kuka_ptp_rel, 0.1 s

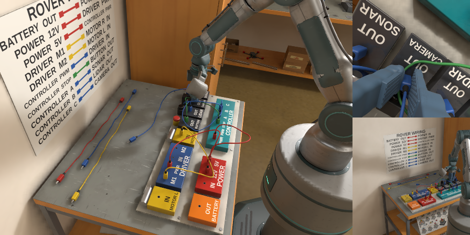R joints 25 35 106 2 39 -45, 512 -220 50, 0 2 -100, -32 95 2, 11. Torso joints 53. Base. Camera 391 710 726, 16 -75 -65, -97 -25 5

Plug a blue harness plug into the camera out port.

PTP_REL {A1 0.00, A2 -0.43, A3 -0.02, A4 -0.02, A5 0.44, A6 0.02}
GRIP(0.0)
